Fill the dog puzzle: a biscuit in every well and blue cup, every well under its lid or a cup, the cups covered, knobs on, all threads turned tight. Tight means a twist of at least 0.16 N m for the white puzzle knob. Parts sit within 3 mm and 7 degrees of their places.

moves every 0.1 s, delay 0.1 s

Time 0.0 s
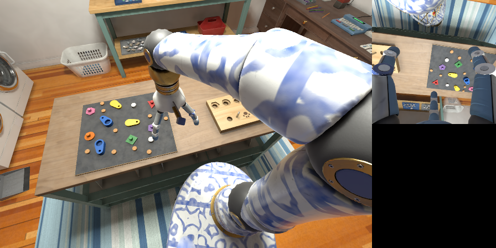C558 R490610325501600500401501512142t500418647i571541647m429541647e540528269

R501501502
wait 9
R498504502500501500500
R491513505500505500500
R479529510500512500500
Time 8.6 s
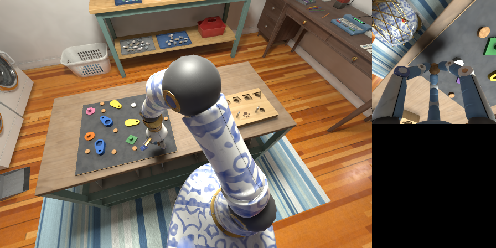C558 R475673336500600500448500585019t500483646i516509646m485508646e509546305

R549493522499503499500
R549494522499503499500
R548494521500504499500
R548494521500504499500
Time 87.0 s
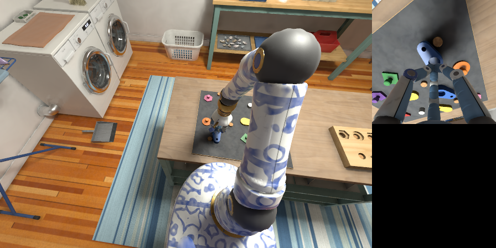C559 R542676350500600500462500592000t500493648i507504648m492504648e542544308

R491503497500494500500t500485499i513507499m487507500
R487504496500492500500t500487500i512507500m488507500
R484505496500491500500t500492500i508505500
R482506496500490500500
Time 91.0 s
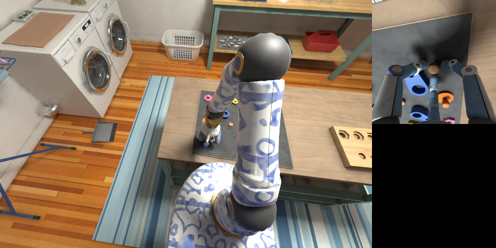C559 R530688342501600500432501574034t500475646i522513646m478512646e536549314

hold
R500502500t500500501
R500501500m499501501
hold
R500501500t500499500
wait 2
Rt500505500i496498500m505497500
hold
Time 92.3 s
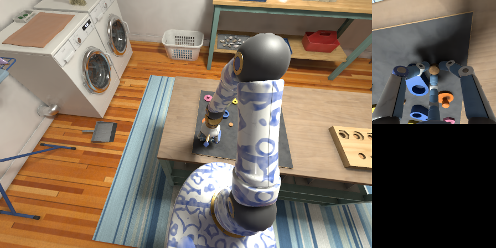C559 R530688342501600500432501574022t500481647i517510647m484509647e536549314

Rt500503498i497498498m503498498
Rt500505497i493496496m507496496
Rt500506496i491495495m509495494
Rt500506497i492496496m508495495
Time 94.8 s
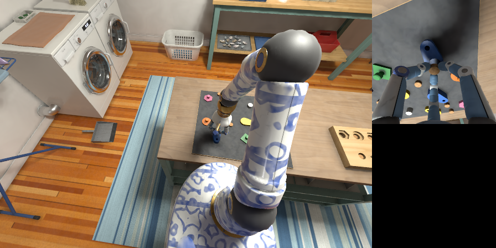C559 R543679350500600500444500583019t500483646i516509646m485508646e545546311

R500507500i493495497
R500504500
hold
hold
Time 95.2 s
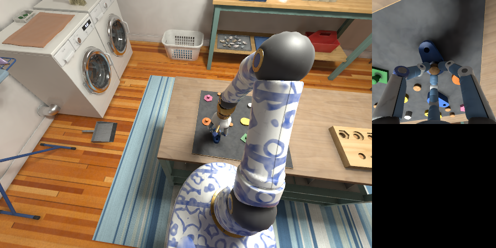C559 R543682350500600500444500583019t500483646i516509646m485509646e545548313

hold
Rt500503499i496497498m504498498
Rt500501500i499500500m501500500
Rt500499500i501501500m499500500
Rt500498500i501501500m499501500
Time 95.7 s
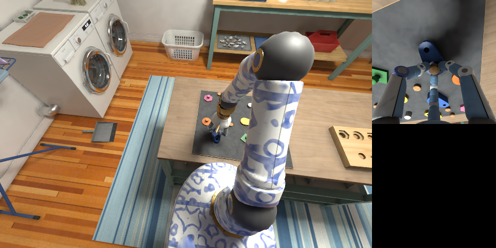C559 R543682350500600500444500583021t500482647i517509647m484509646e545548313

Rt500498500i502501500m498501500
Rt500497500i502501500m498501500
Rm497502500
Rt500498500
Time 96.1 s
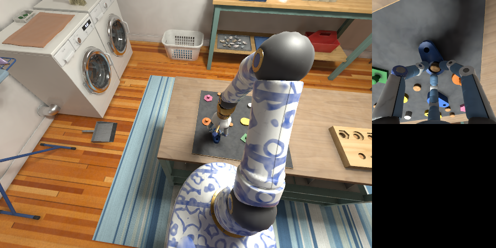C559 R543682350500600500444500583027t500478646i519511647m482510646e545548313

Ri501501500m498501500
Rt500499500
R500499499t500499500
R500495499
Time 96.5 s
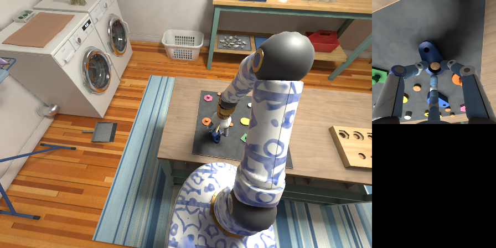C559 R543682350500600500444500583030t500477647i520512647m480511646e545548312

R500492500
R500491500
R500493500
R500497500
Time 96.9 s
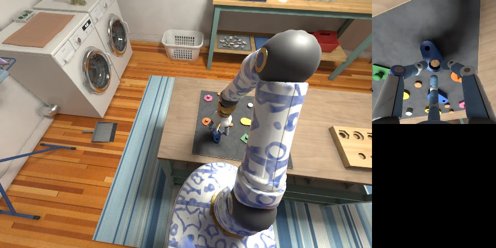C559 R543678350500600500444500583030t500477647i520512647m480512646e545545310

hold
hold
hold
R502495507t500498500i502501500m498501500
R503490516500501500500
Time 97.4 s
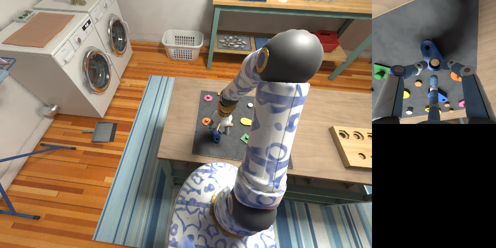C559 R543677350500600500444501583031t500477647i520512647m480512646e545545309

R506493530
R509500543500502500500
R510504551500503500500
R510505553
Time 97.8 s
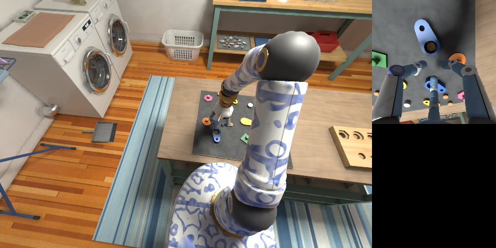C559 R546675365500600499446501584034t500475647i522513647m478513646e547551316

R511506554501502500500
R511507554501503500500
R511508553501503500500
R510509552501502500500
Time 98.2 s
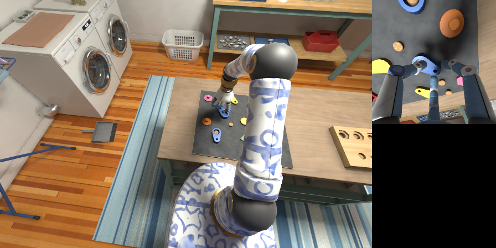C559 R550677386500600499449501586034t500475647i522513647m478513647e549561325

R509510543502502500500
R507511531
R503507516
hold
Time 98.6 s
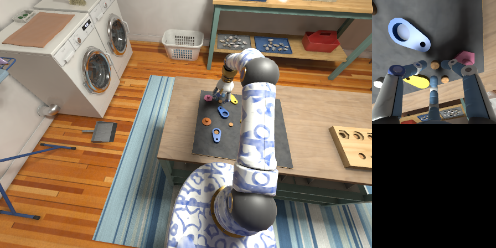C559 R554681405500600499451501587034t500475647i522513647m478513647e550579335

hold
R500501500
R500502500
R500506500
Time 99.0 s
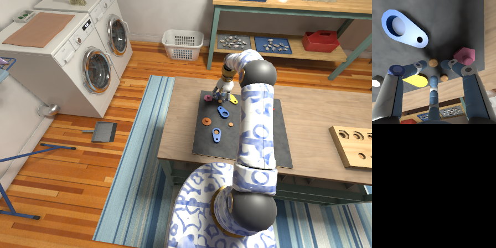C559 R554681406500600500451500587034t500475647i522513647m478513647e550578335

R500511500
R501514500
R501514500
R500511500
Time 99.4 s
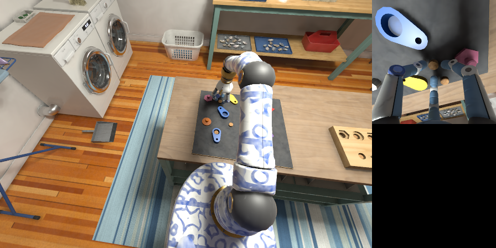C559 R554685406500600500451500587034t500475647i522513647m478513647e550581336

R500508500
R500504500
hold
hold
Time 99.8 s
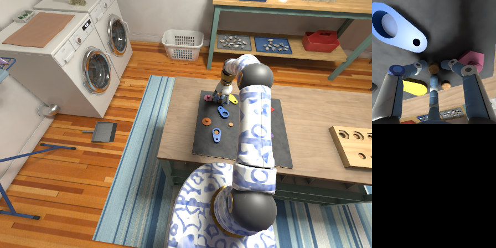C559 R554688406500600500451500587034t500475647i522513647m478513647e550582337

Rt500505500i495497500m504498500
hold
Rt500505500i495497500m504498500
Rt500505500i495497500m504497500
Rt500505500i495497500m504497500
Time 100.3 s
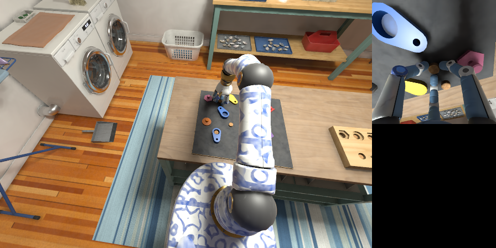C559 R554688406500600500451500587024t500480647i517510647m482510647e550582337

Rt500503500i495497500m504497500
Rt500503498i496497497m504498498
Rt500506497i492495495m508496496
Rt500507497i491495495m509495495
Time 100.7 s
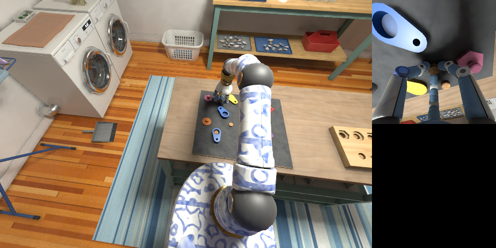C559 R554688406500600500451500587020t500482647i515509647m484509647e550582337

Rm508496496
hold
Rt500506497
hold
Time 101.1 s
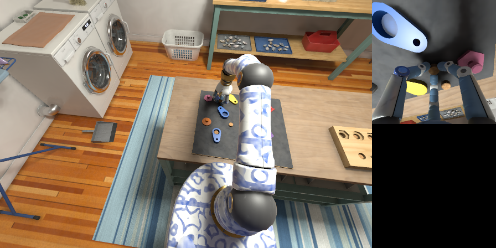C559 R554688406500600500451500587019t500483647i515509647m484509647e550582337

R500496499
R500487499
R501480491500501500500
R503477477499503500500
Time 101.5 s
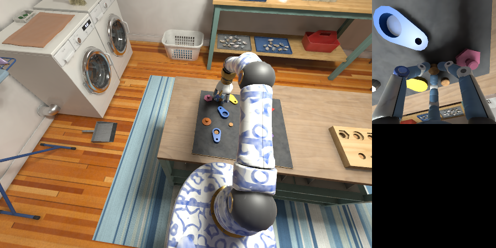C559 R554684405500600500451500587019t500483646i515509647m484509646e550580336

R505481464499505500500
R507489454499505500500
R507496454499505500500
R505499462499505500500
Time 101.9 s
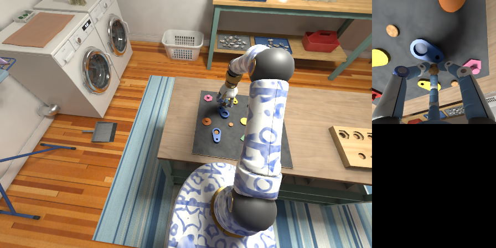C559 R556677387500600501458500591019t500483646i515509647m484509646e551561325

R503501476
R502501489
hold
hold
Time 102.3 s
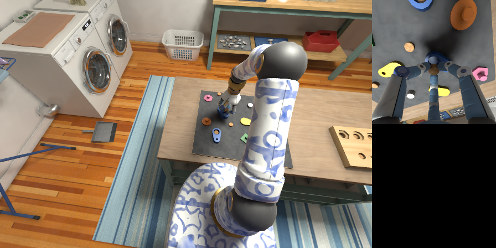C559 R557676380500600500460500592019t500483646i515509647m484509646e552558322

hold
R500505500
R500508499
R500511499
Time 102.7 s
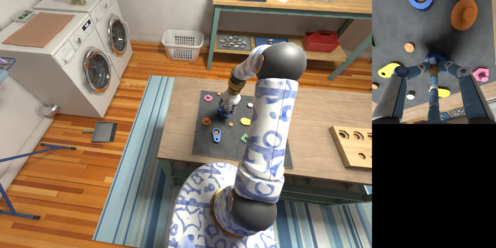C559 R557678380500600500460501592019t500483646i515509647m484509646e552559323

R500512499
R500511500
R500508500i492495496m507495496
hold
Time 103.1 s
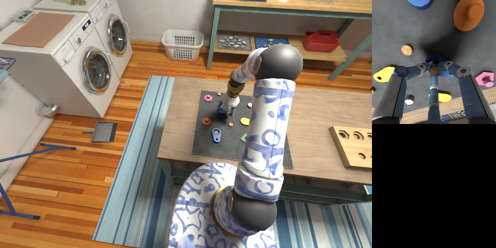C559 R557682380500600499460501592019t500483646i515509647m484509646e552561324

hold
hold
Rt500503499i496497498m504498498
Rt500501500i500500501m501500500
Rt500499500i501501500m499500500
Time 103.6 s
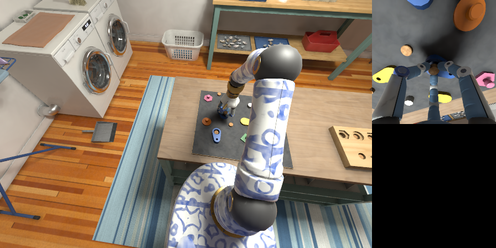C559 R557682380500600500460501592020t500482646i515509647m484509646e552561325

Rt500498500i501501500m499501500
Rt500498499i502501499m498501499
Rt500497500i502501500m498501500
Ri504502500m497501500
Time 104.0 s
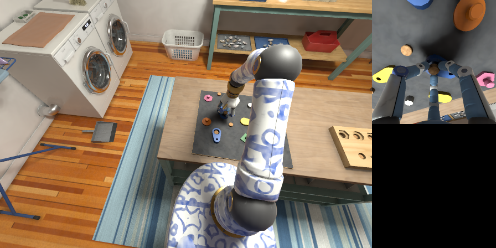C559 R557682380500600500460501592024t500480646i517510647m482510646e552561324

Rt500498500m498501500
Rm499501500
Rt500499500
R500499500
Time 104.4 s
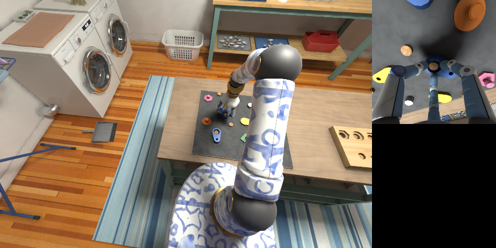C559 R557682380500600500460501592030t500477646i520512647m480511646e552561325

R500496500
R500492499
R500490499
R500492500
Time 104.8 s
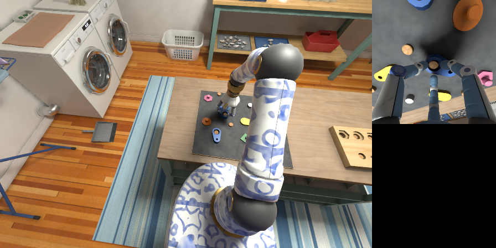C559 R557680380500600500460500592030t500477646i521512647m480511646e552560323

hold
hold
hold
R500495505500502500500t500497500i502501499m498501500
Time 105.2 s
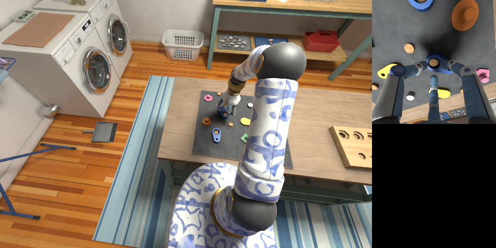C559 R557678380500600500460501592030t500477646i521512647m480511646e552558322

R499491513500505500500
R497495527500509500500t500498500i501501500
R496502540500512500500
R496507548500514500500
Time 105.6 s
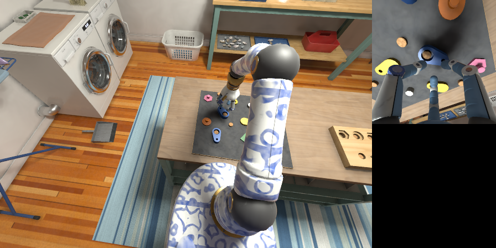C559 R556675391500600499472501596035t500474647i522513646m478512646e550564327

R496510551501515500500
R496511551501516500500
R496511550501515500500
R497509542502512500500
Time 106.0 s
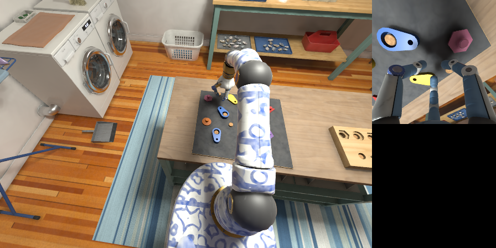C559 R555679410500600498492502600035t500474647i522513647m478512646e548580336

R498508530502509500500
R499505516501505500500
R500503506501502500500
hold
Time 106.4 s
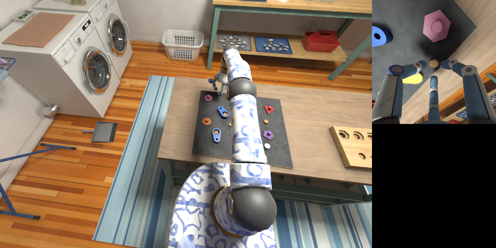C559 R554681421500600499503501600035t500474647i522513647m478512646e547601342

hold
R500506500
R500511500
R500513500
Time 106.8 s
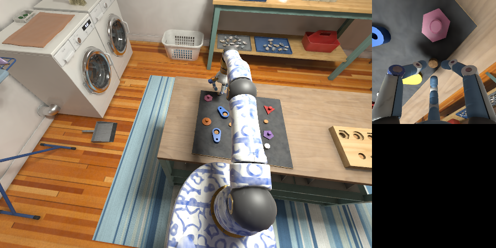C559 R554683421500600500503500600035t500474647i522513647m478512646e547602342

R500514500
R500511500
R500508500
hold
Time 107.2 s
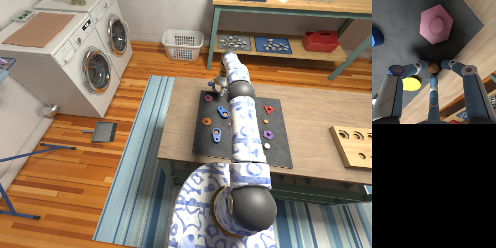C559 R554687421500600500503500600035t500474647i522513647m478512646e547604342

hold
hold
Rt500505500i496497500m504498500
hold
Rt500505500i496497500
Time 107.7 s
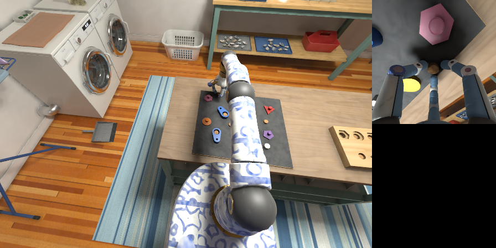C559 R554688421500600500503500600030t500477647i520512647m480512646e547605342

Rt500505500i495498500m504498500
Rt500505500i495498500m504498500
Rt500505500i495497500m504498500
Rt500501499i497498498m502499499
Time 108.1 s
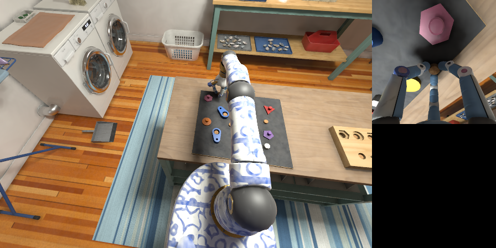C559 R554688421500600500503500600021t500482647i516509648m483510647e547605342

Rt500504497i493496496m506496497
Rt500506497i491495495m508495496
Ri492495496
Rm508496496
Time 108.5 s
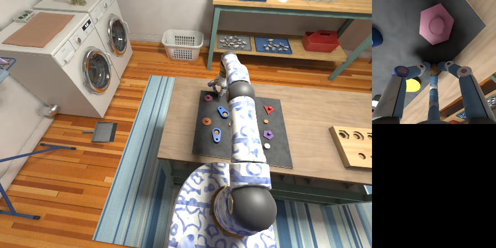C559 R554688421500600500503500600020t500483646i515509646m484509646e547605342

hold
hold
R502492499t500506497
R506482496
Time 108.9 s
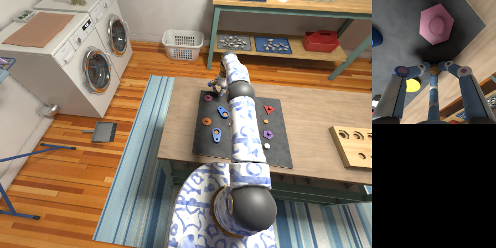C559 R554686420500600500503500600019t500483646i515509646m484509646e547603342

R519479489
R533482481
R543487476
R546492473500501500500
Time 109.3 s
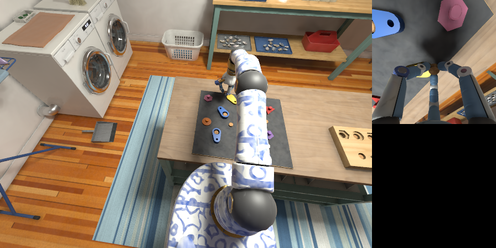C559 R564679415500600500503500600019t500483646i515509646m484509646e551591340

R547496472
R547497472
R547498473
R547498473
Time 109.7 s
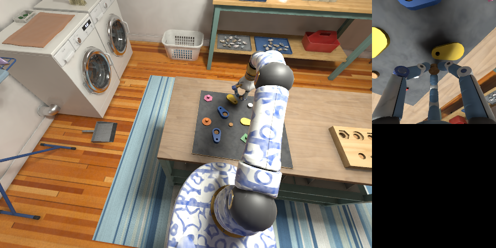C559 R585677403500600501504499600019t500483646i515509646m484509646e561579334

R547499473
R547500473
R547500472
R547500472500501500500
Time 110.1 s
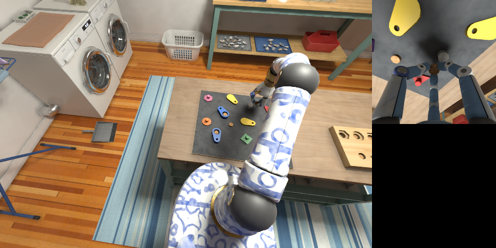C559 R608676389500600501504499600019t500483646i515509646m484509646e575574326

R547500472
R547500473
R547501473499501499500
R546501472
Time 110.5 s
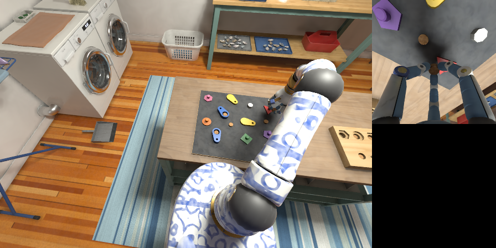C559 R628676377500600500506500600019t500483646i515509646m484509646e585575320

R547501472
R547501473
R546501473
R544501473
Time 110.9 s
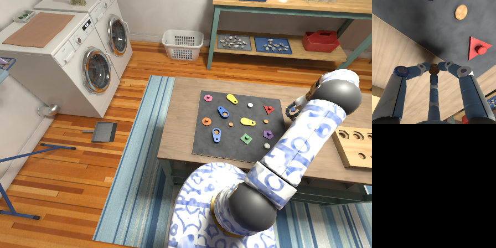C559 R646676367500600500506500600019t500483646i515509646m484509646e593577316

R537501477
R528501483
R515501491
hold
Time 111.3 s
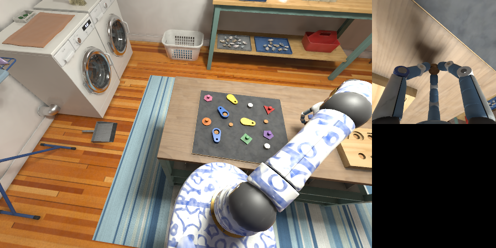C559 R661676358500600500506500600019t500483646i515509646m484509646e602584310

R500501500
hold
hold
B500497500
B500492500
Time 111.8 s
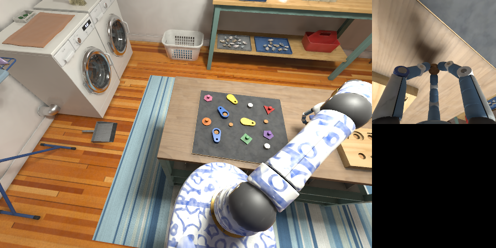C559 R661676358500600500506500600019t500483646i515509646m484509646e602584310

B500487500
B499482500
B499476500
B499471500
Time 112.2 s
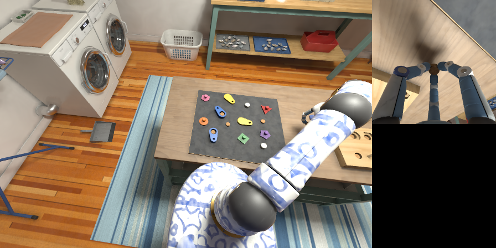C559 R661675358500600500506500600019t500483646i515509646m484509646e602583310

B499466500
B499462500
B499458500
B499455500
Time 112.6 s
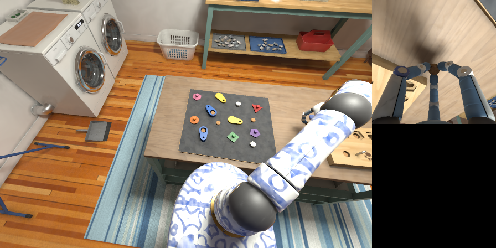C559 R661676358500600500506500600019t500483646i515509646m484509646e602583310

B498452500
B498449500
B498447500
B499446500
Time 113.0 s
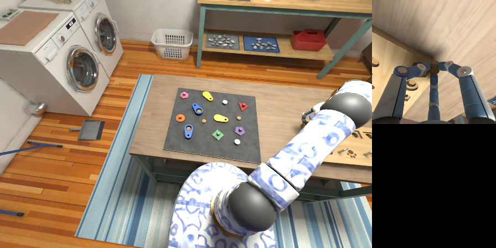C559 R661675358500600500506500600019t500483646i515509646m484509646e603583310

B499445500
B498445500
B498444500
B498446500
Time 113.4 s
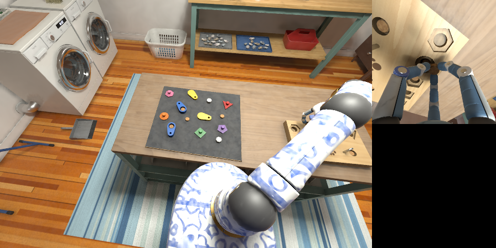C559 R661676358500600500506500600019t500483646i515509646m484509646e602583310

B498447500
B499449500
B499452500
B499456500
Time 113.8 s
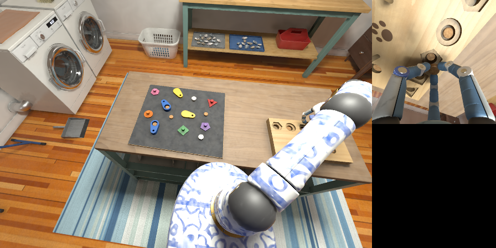C559 R661676358500600500506500600019t500483646i515509646m484509646e604584310

B498459501
B498462500
B499466500
B500472500
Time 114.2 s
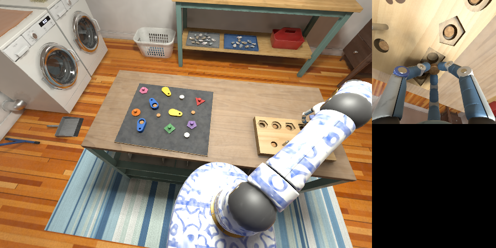C559 R661676358500600500506500600019t500483646i515509646m484509646e602583310

B499477500
B499482500
B500487500
B500493500
